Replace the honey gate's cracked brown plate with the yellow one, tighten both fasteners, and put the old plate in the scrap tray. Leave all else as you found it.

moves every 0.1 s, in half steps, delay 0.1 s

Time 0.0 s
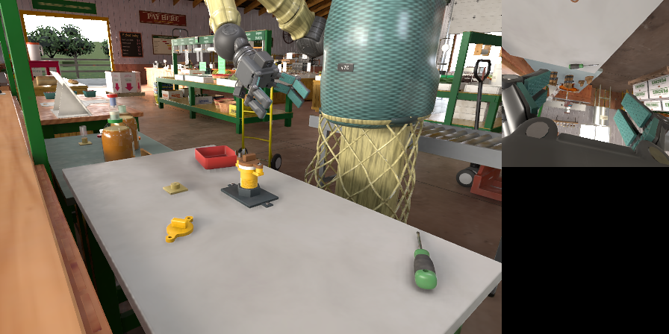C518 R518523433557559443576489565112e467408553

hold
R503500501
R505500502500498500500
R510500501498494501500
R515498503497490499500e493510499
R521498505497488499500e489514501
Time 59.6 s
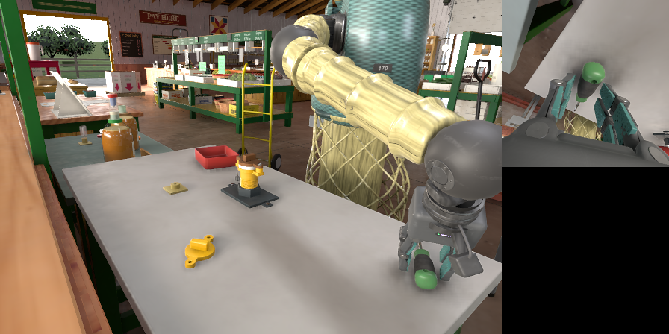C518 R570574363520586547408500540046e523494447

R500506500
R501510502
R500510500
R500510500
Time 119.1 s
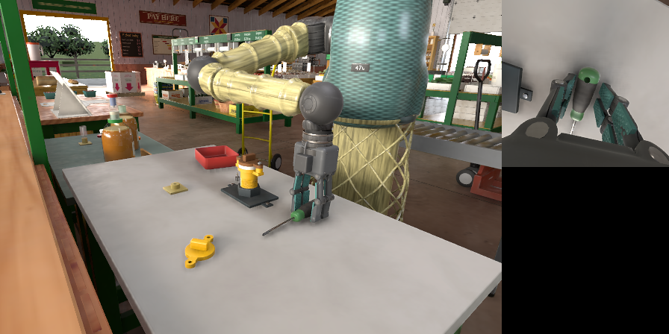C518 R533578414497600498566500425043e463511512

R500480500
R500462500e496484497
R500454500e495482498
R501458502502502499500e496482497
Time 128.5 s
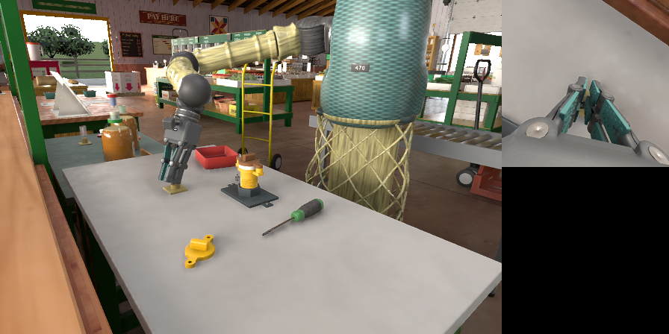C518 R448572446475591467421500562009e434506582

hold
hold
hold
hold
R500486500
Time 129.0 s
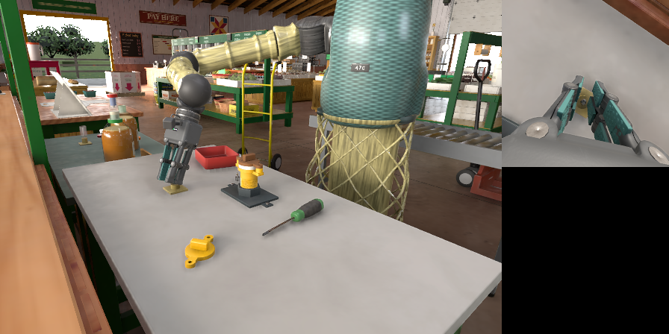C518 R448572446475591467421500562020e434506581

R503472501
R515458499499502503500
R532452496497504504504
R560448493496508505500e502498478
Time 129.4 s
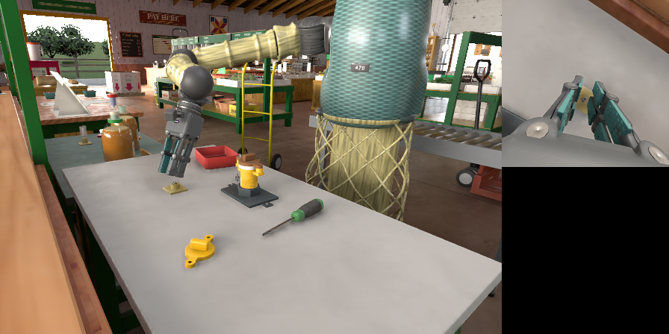C518 R450565446474591467422500563020e433503581

R584448491496512505505e505504463
R598444488494514506500e508506448
R602442487492516507503e509502438
R605442488493516508500e513502427
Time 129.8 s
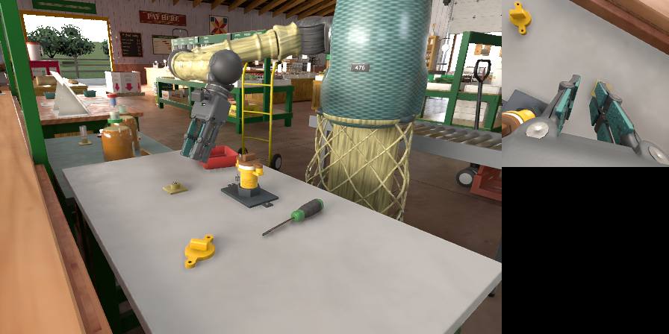C518 R468553444467588466428500569031e434503574

R601448488495516507500e518504420
R594458488496514505500e522506420
R583470489496512505503e523508426
R566488491497510506500e521510438
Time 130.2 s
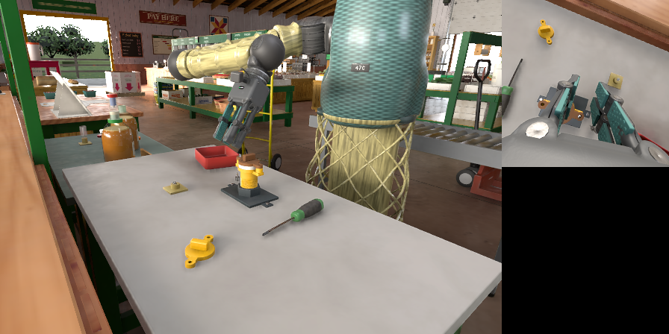C518 R488543442459585466436500577034e437504558

R549504494497508504500e515496453
R526506497e507492476
R509502500500502500500e503494489
hold
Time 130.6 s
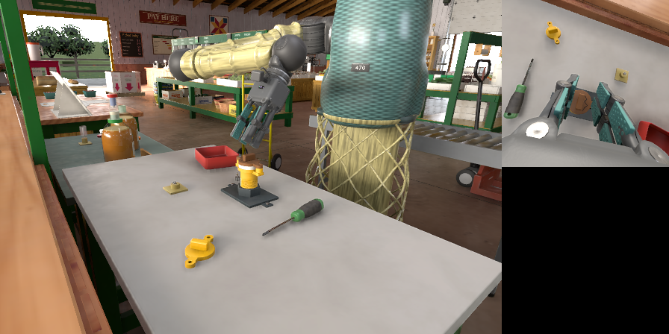C518 R497543441456583467440500580034e440504548

hold
R499518498500500500493
R499534498500500500492
R500538500
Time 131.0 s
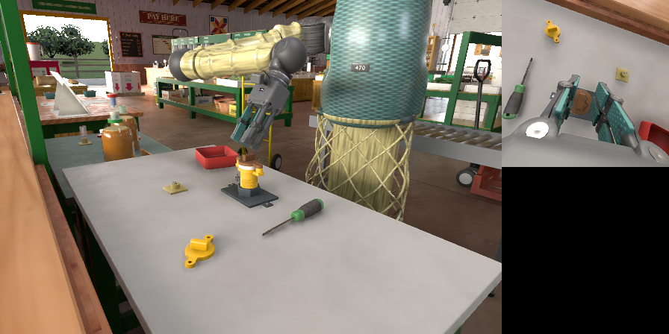C518 R497546441455583467440500580026e441504548

R500530500e503518505
R502516499
R502506499
hold
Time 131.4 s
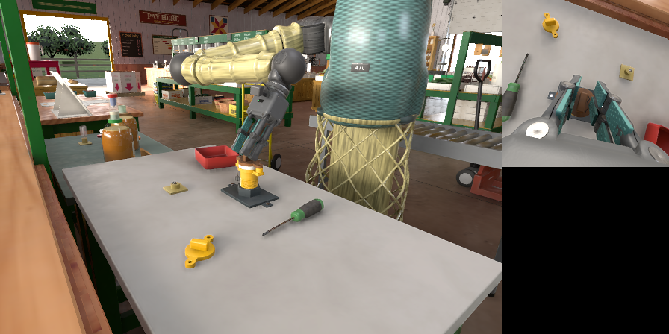C518 R497551441456583467440500580026e441507549

R500500500500500500481
hold
hold
hold
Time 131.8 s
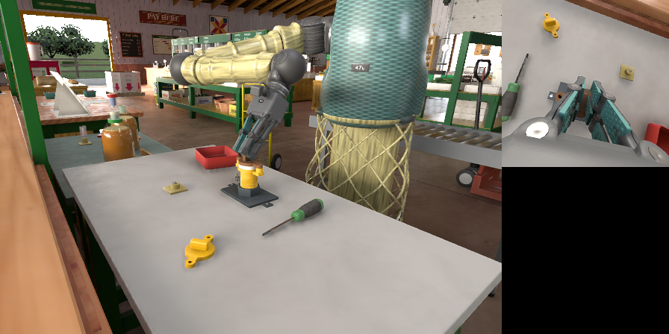C518 R497551441456583467440500580012e441507549

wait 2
R501484502
R501468502
R501460502
R499462503
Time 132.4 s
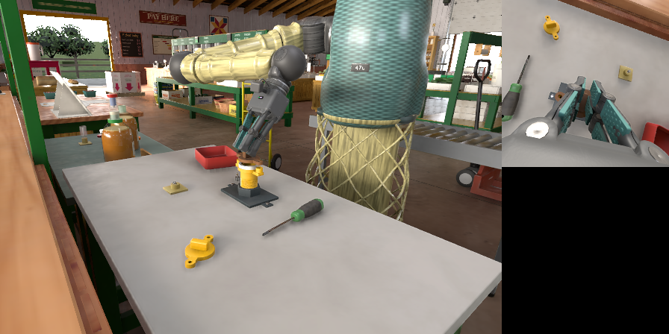C518 R497548441456583467440500580012e441506549

R494468515e492470507
R488476532500502500500e482460526
R477488558500506500500
R466502580502508499500
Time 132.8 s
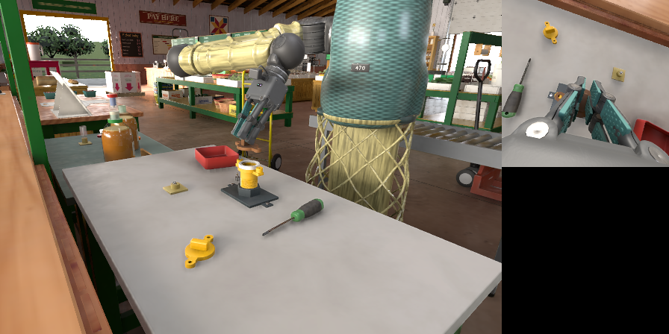C518 R495541444455583467441500580012e438499551

R459510593502508499500
R456514599500510500500e479496603
R455520602500512500500e482500610
R457526601501510502500e487496610
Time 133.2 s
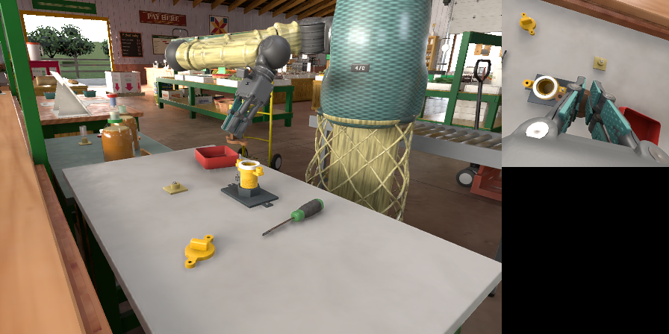C518 R487543463454583470446500584012e433496570

R457530601503510501500e490492612
R458532598502510499500e497490611
R459534593500510500500e502490608
R462534589500510500500
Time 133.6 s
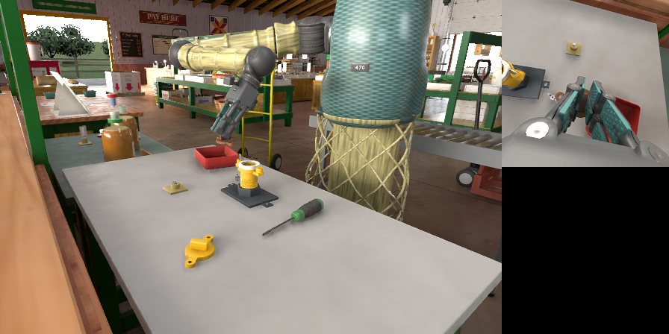C518 R477549485451583474452500588012e431495595

R467530577500508500500
R474528564502508499500
R478524551
R483518539500504500500
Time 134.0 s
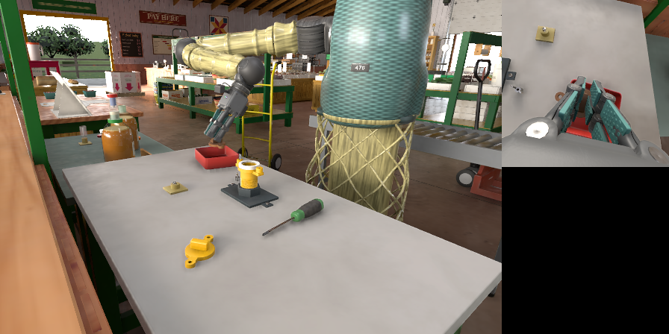C518 R470556502450583477458500591012e433491615

R492508523
R499502507
R502500499
hold
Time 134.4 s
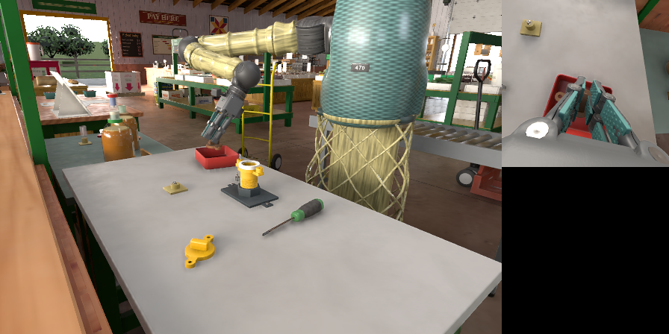C518 R468559508450583477460500591012e434490621

R504500503
R516508509501498502500
R526520515501496502500
R519536510
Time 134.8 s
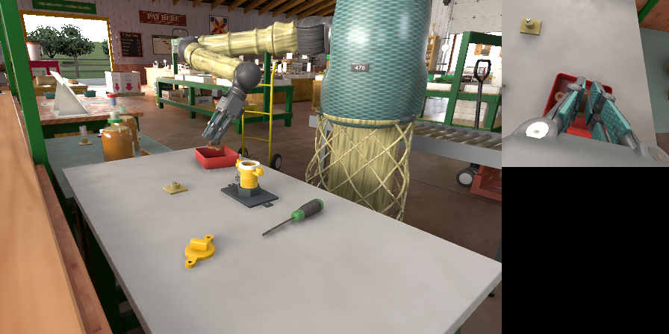C518 R469560509449583477459500591012e434490621

R507548505
R500546500
R500534500
R502516499
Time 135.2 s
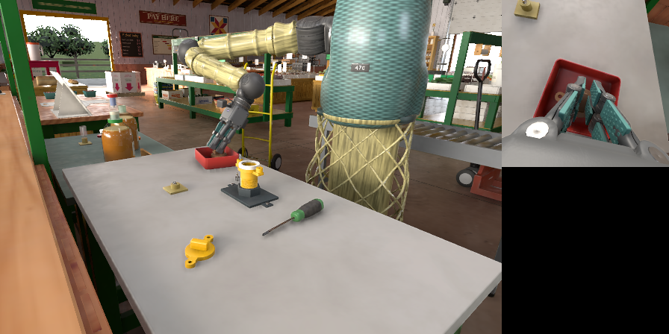C518 R471569510449583477458499591012e434493620

hold
hold
R502500499
R502504499
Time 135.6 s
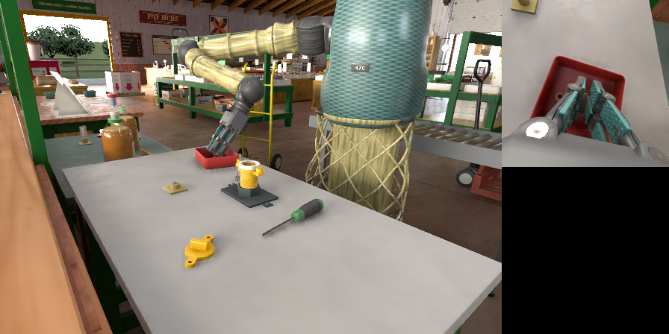C518 R471571510449583477458500591012e434494620

R501508502e503512505
R501510502e502510504
R500510500
R500500500
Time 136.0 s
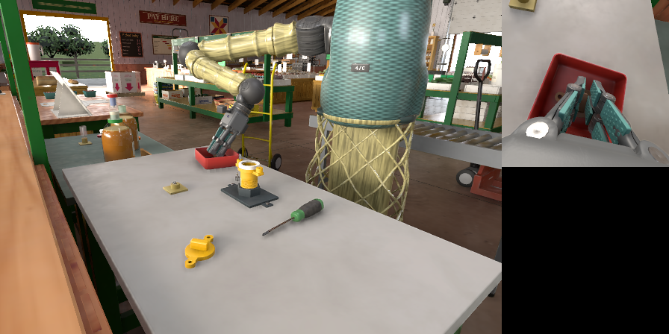C518 R471572510449583477458500591012e434495620

R499500498
R499500498
hold
hold
hold
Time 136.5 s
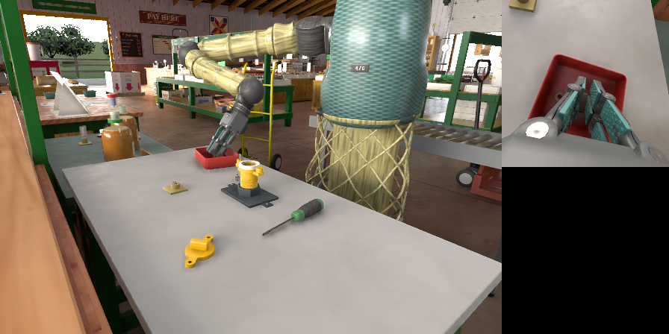C518 R471572510449583477458500591012e434495620

R502500499500500500514
hold
hold
hold
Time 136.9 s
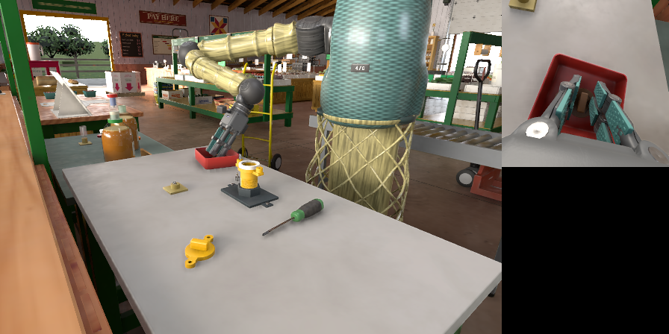C518 R471572510449583477458500591026e434495620

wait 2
R500484500
R500470500
R502464499
R502464499
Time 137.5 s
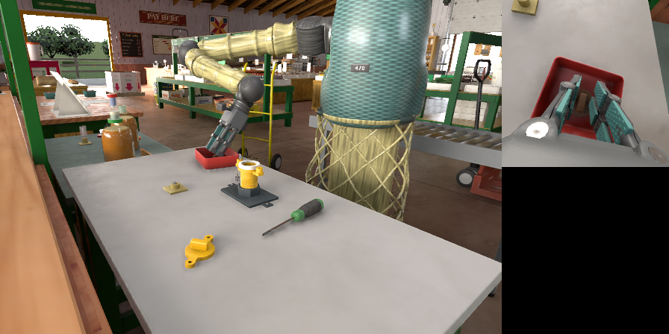C518 R471569510449583477458500591026e434494620

R500464500
R500466496
R501470481500502500500
R503474460500506500503e492516456
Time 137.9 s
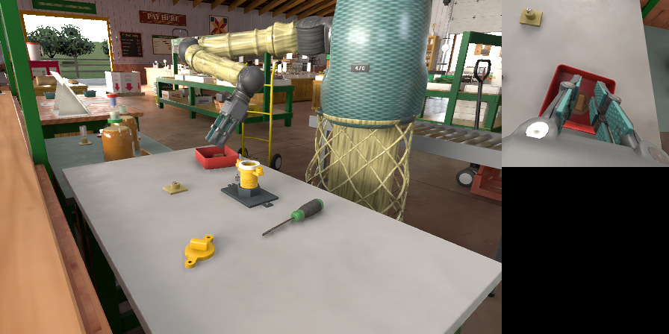C518 R471562510449583477458500591026e434491621

R503486430500510500500
R502500408500514500500
R502504392500518500500
R505504383500518500503e504540361
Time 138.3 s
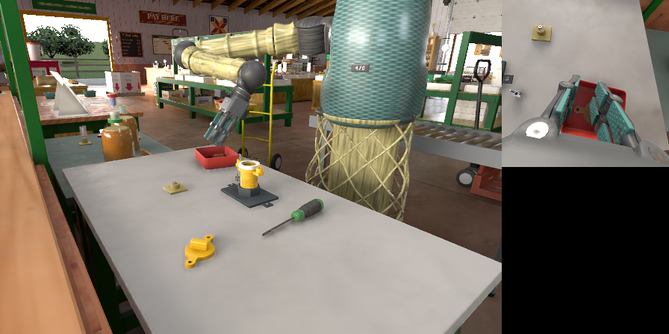C518 R471558496448583480464500593029e432496605

R506502381500518500500e511540366
R507504383500518500500e518532370
R506504381498518501500e522526374
R504506382498518501500e528522380
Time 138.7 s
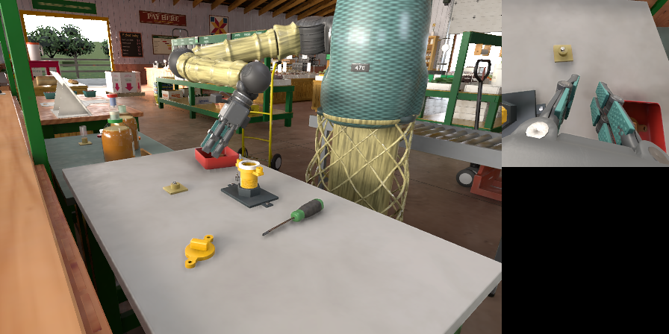C518 R472559471447584488478499598032e434503576

R506506381500518500500e529494377
R507504383500518500503e528446371
R506504381498518501500e531430374
R504504382498516501500e541440380
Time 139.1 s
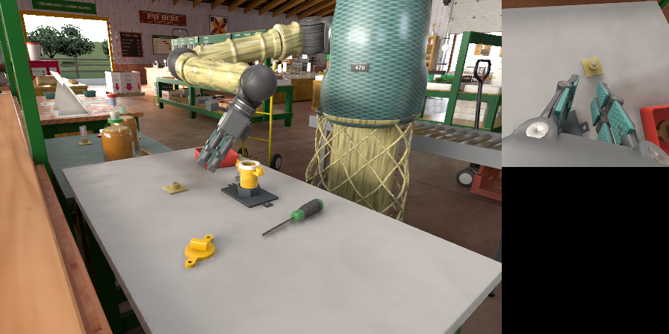C518 R473561445445584497492499600032e440501548

R503504384498516501500e549458389
R503504384497518499500e558482393
R504506382499518498500e568504395
R504508382500518500500e575514400
